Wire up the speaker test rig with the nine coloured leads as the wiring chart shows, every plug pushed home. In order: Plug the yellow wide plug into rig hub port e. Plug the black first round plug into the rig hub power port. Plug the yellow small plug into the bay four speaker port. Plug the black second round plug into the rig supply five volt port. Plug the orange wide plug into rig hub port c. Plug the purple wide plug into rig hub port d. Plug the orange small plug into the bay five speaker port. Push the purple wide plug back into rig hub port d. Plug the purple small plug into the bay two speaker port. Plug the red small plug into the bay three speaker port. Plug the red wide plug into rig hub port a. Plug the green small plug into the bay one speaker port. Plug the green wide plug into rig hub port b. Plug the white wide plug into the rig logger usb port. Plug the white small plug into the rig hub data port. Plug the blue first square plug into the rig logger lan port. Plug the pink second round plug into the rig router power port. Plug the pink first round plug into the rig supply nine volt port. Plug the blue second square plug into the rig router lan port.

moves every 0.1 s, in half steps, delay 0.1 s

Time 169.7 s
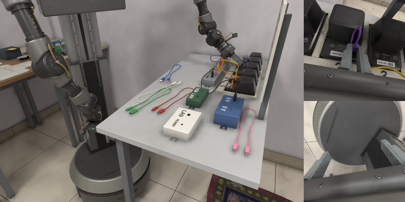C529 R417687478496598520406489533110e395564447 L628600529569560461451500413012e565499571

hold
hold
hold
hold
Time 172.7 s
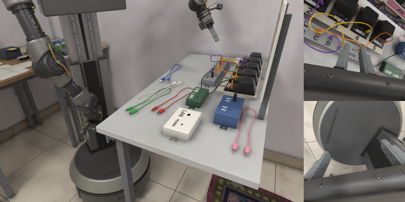C529 R418687478495598520406489533110e395564446 L579564508541585469478476405022e563465581

L403518412495480538500
L405522411495478538500
L407526409495478538500e527624405
L405528409495480538500
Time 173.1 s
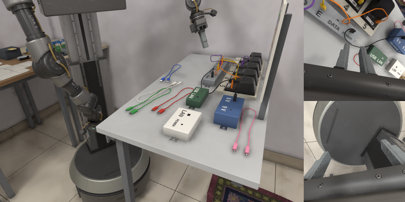C529 R418687478495598520406489533110e395564447 L560568491523592469499468405022e569488567

L405528407495480538500e514586392
L405532409495480538500e508572398
L407532407495480538500
L407534409495480538500
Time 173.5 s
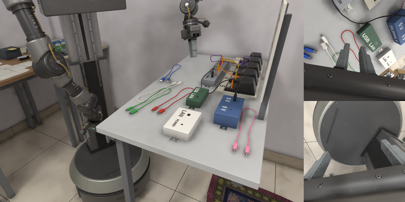C529 R418687478495598520406489533110e395564446 L542574473503594467520467408022e571504547

L409534409493480538500
L409536409493480540500
L411538409493478542500
L411540409492478544500
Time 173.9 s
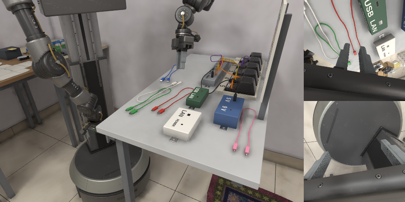C529 R418687478495598520406489533110e395564446 L525581455484591462541471413022e567517534

L413542409492476546500
L417544411490474548500
L421548415490472552500
L429552425490472552500
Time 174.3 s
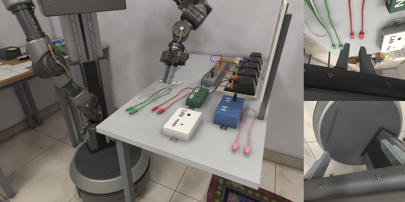C529 R418687478495598520406489533110e395564446 L508589437463580453562484423022e558532526

L444554440490472550500
L463554459491476540500
L485550477493486524500
L496538492496494510500
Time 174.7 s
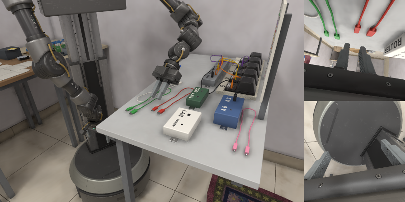C529 R418687478495598520406489533110e395564446 L500600428450565443575499434022e548543527

L502522498
L500508502500498500500
hold
hold
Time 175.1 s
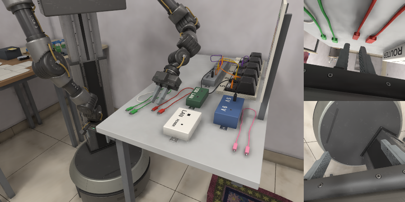C529 R418687478495598520406489533110e395564446 L500602428450564442576500435022e547544527

L500512500
L500526502
L500532502
L500526502498502500500
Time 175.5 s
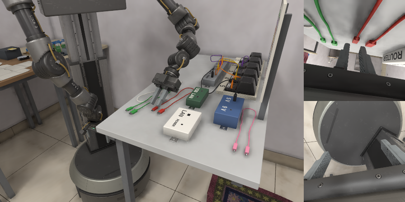C529 R418687478495598520406489533110e395564446 L500606428450565442576500435022e545545527

L500516502
L500506502500500500500
hold
L500500500500500500479
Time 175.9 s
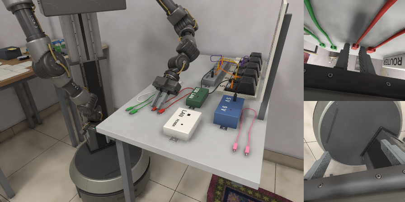C529 R418687478495598520406489533110e395564446 L500608428450564442576500435022e545546527

L500500500500500500500
hold
hold
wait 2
L500468500498504498500
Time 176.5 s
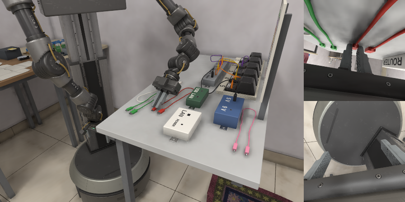C529 R418687478495598520406489533110e395564446 L500608428450564442576500435012e545546527

L502434504494508496500
L517408523486522488500
L532406547481534479500
L552416568477540475500
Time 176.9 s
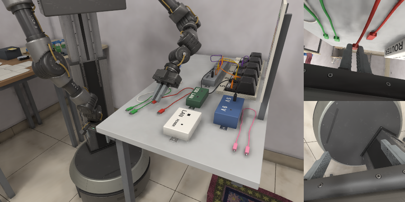C529 R418687478495598520406489533110e395564446 L502596431449564443569491428012e553538531

L563434584477540475500
L571452593481534479500
L575460597485526481500
L575470599491520484500
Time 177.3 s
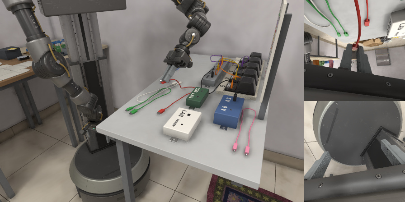C529 R418687478495598520406489533110e395564446 L514583447446565447547471417012e563523546

L575476599495516486500
L574482601497514486500
L574488605497512484500
L570494607497512480500
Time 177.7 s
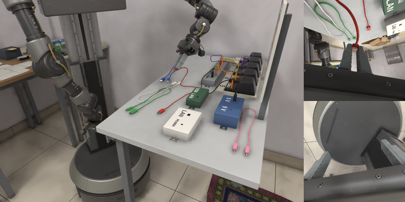C529 R418687478495598520406489533110e395564446 L528579467447569450534463414012e567506562

L566500608495512476500
L562504612495512472500
L560506614495510468500
L558506614497508464500
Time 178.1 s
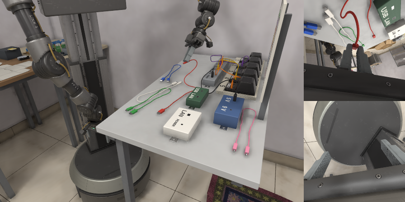C529 R418687478495598520406489533110e395564446 L541579489456575451520456413012e567485574

L562504614497508460500
L568500610498506456500
L578494605500506450500
L593486591500504444500
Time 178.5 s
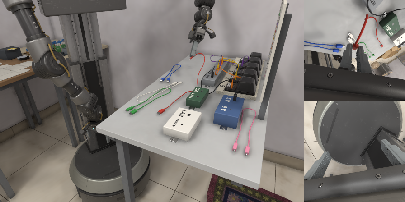C529 R418687478495598520406489533110e395564446 L554579511476584452503451413012e565464577

L607476576500502440500
L620468550500498440500
L627462523500496438500
L630468491500498440500
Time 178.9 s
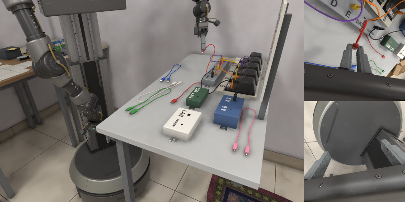C529 R418687478495598520406489533110e395564446 L575574524510588453483455413012e563453577

L629478467504500442500
L620498444510504446500
L609516430516508451500
L593544425524512457500
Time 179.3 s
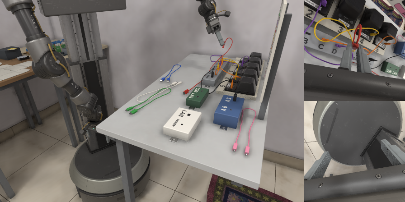C529 R418687478495598520406489533110e395564446 L599571518541580456466468411012e564462577

L577564429529516463500
L550584450529514473500
L527594471525512483500
L510586486514508491500
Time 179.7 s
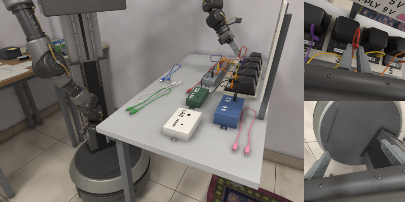C529 R418687478495598520406489533110e395564446 L613585507555576466453494412012e566487575

L502566494508504496500
L498536498
hold
hold
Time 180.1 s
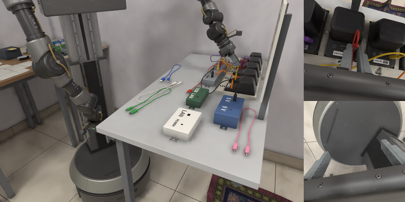C529 R418687478495598520406489533110e395564446 L614596506556577468450500413012e565496573

hold
hold
L500500500
L498504500498500498500
L498508500496502496500
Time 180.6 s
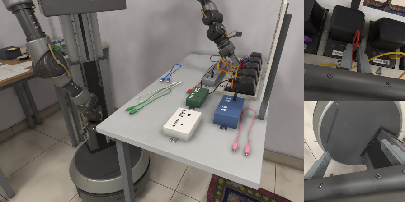C529 R418687478495598520406489533110e395564446 L614596506556577468450500413012e565496573

L498510500
L498510500
L498512498
L498512498
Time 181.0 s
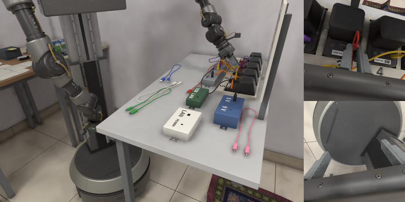C529 R418687478495598520406489533110e395564446 L614598506557575466450500414012e564499573

L500512500
L500514502
L500518502
L498522500
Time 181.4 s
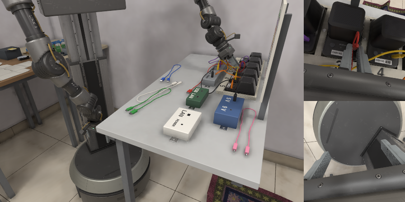C529 R417687478495598520406489533110e395564447 L614599506558574466450500413012e564500573

L498526500
L496528500
L496532502
L504504500500500500500
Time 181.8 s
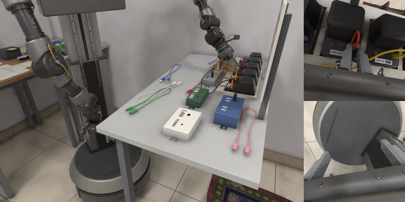C529 R417687478496598520406489533110e395564447 L614599505558573465450499414012e564501572

L502504502502500502500
hold
L500504500502500502500
hold
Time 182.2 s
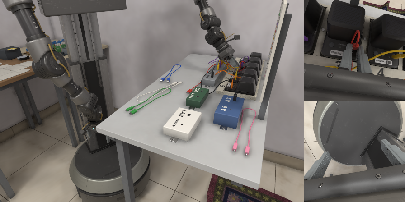C529 R418687478495598520406489533110e395564446 L614599505558574466450499414012e564501573

hold
L498504502502500502500
hold
hold
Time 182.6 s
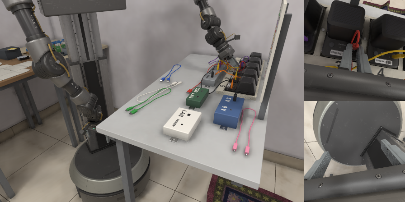C529 R418687478495598520406489533110e395564446 L614599505558574466450500414012e564500572

hold
L498492502
L498480502
L500480500
hold
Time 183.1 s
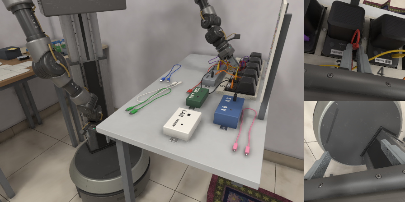C529 R418687478495598520406489533110e395564446 L614597506557575467450500413012e565498573

hold
hold
hold
L500500500
L500504500
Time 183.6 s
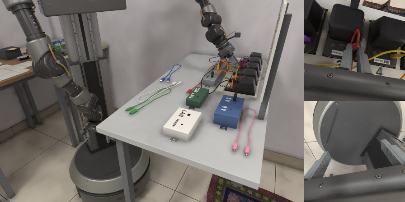C529 R418687478495598520406489533110e395564446 L614597506557575467450500413012e565498573

L500508502
L500512500
L500512500
L500512500
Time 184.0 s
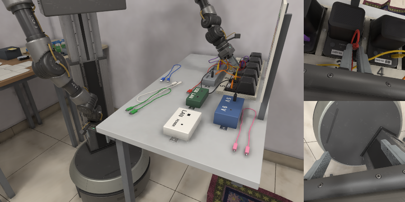C529 R418687478495598520406489533110e395564446 L614599506557575467450500414012e564500573

L500510502
L500512502
L500516500
L500518500
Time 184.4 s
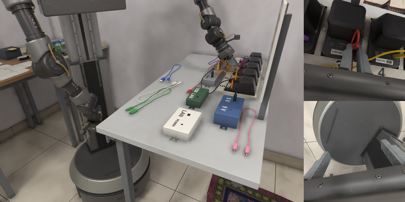C529 R418687478495598520406489533110e395564446 L614600506558574466450500413012e564501572

L500522500
L500526500
L500528500
L500528500
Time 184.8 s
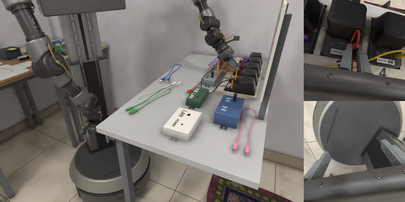C529 R417687478496598520406489533110e395564447 L614601506558574466450500413012e563503572

L502504500500500502500
hold
hold
L500504500
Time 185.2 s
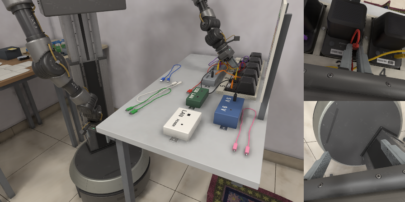C529 R418687478495598520406489533110e395564446 L614601506558574466450499413012e564502572

hold
hold
L498504500502500502500
hold
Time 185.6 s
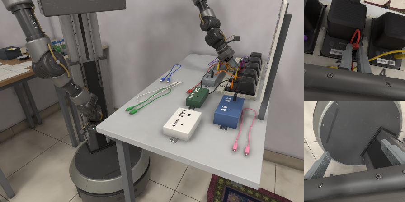C529 R418687478495598520406489533110e395564446 L614601506558574466450500413012e564502572

hold
hold
L500500500500500500500
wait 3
L500500500500500500510
hold
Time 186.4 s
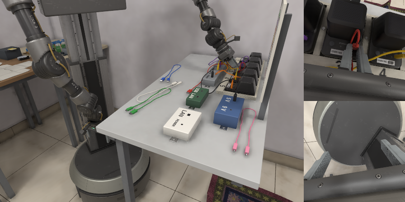C529 R418687478495598520406489533110e395564446 L614601506558575467450500413012e564502572

hold
hold
L496488502
L486462507500500502500
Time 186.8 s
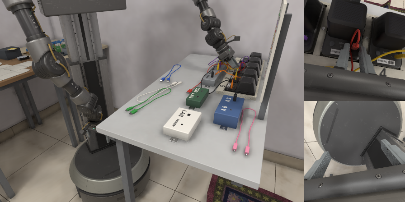C529 R418687478495598520406489533110e395564446 L614601506558575467450500413022e564501572

L476430513500496506500
L463404517498490512500
L452392512495482522500
L438396504493474534500
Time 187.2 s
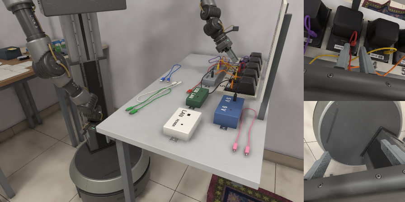C529 R418687478495598520406489533110e395564446 L608584508554578469456495410022e566483575

L426410491493466542503
L417432477492462546500
L411452465492460548500
L408472453492458550500
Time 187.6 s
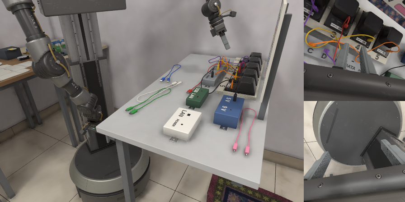C529 R418687478495598520406489533110e395564446 L594571506539588474478481404025e566472576

L406484445492458550500
L404496437492458550500
L404504433492458550500
L403512426492458550500
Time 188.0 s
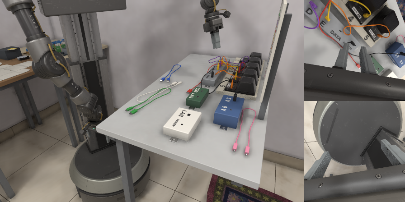C529 R418687478495598520406489533110e395564446 L574568493513596475517473405025e568488569

L403518424492460550500e508570442
L407524425492460550500e504558448
L414530429490460550500e497554460
L418540433490458550500e489562470
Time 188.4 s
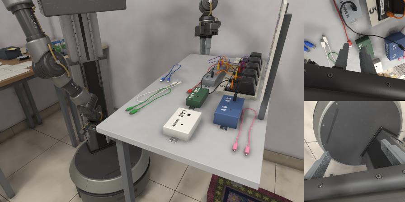C529 R418687478495598520406489533110e395564446 L558572480491595471546478414025e569498561

L428552439490460548500e481570481
L438568448490460548500
L451586458490464544500
L471598475493472532500
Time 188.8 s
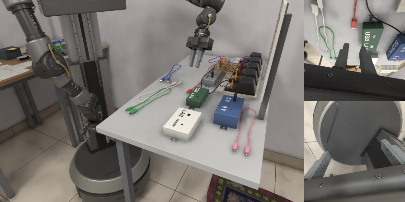C529 R418687478495598520406489533110e395564446 L544585468469586458575495434025e564515557

L484596487495482520500
L494580496
L498556498
L500528500
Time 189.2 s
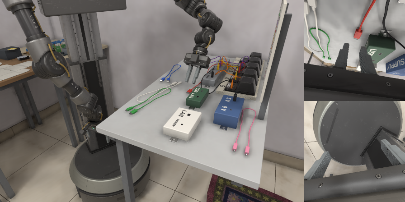C529 R418687478495598520406489533110e395564446 L542601466465582454580501440025e559525556

hold
L502500502
hold
hold
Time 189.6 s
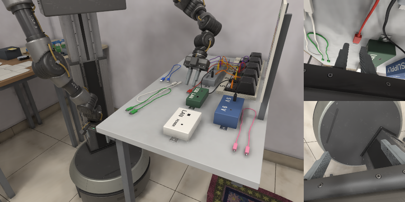C529 R418687478495598520406489533110e395564446 L542602466465582454580500440025e559525556

L498512496500502500500
L494526490500504500500
L494534490
L498530496500502498500
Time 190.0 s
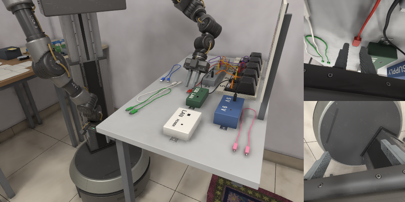C529 R418687478495598520406489533110e395564446 L541606465464582455579500439025e558528553

L500520500
L498510502
L498502500500500500500
L500500500500500500476
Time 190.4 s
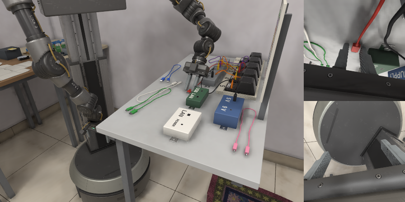C529 R418687478495598520406489533110e395564446 L541609465465582455579500438025e557529553

hold
hold
hold
hold
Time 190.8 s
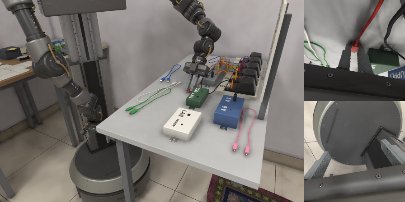C529 R418687478495598520406489533110e395564446 L541609465465582455579500438015e557529553

hold
L502470504500502500500
L506440512498508496500
L513412526495520486500
L516404543493532478500
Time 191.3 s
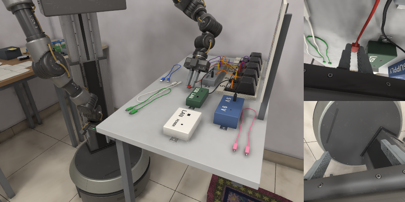C529 R418687478495598520406489533110e395564446 L542599467465583456575496434015e560523556

L522404561495540472500
L525412575497542468500
L531424587501540464500
L535436595505538462500
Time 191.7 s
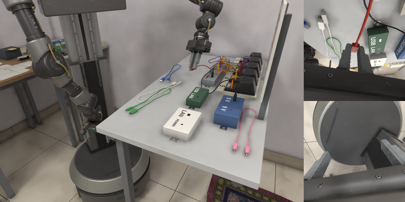C529 R418687478495598520406489533110e395564446 L547582481473589462552480417015e566503566

L540448602507538460500
L544460606509538458500
L548472610511538458500
L552484610514536456500
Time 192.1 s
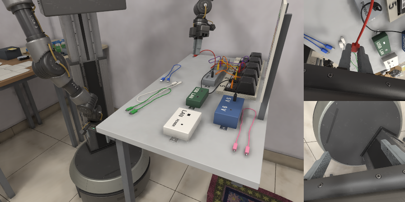C529 R418687478495598520406489533110e395564446 L556574501491596473523475406015e567478574

L556492610514536456500
L556500610513534458500
L558506610511534460500
L558508608509532462500
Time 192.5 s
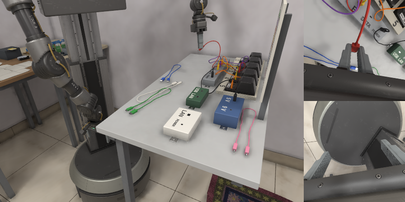C529 R418687478495598520406489533110e395564446 L566573523513597481493482402015e564457576

L560510608509532462500
L562510606507532462500
L566512600503530462500
L575512593499530460500
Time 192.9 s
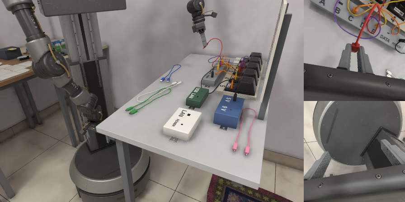C529 R418687478495598520406489533110e395564446 L578575544532593481469491405015e561450578

L589516577494528456500
L600520560488526452500
L607528536482518447500
L602536514478512445500
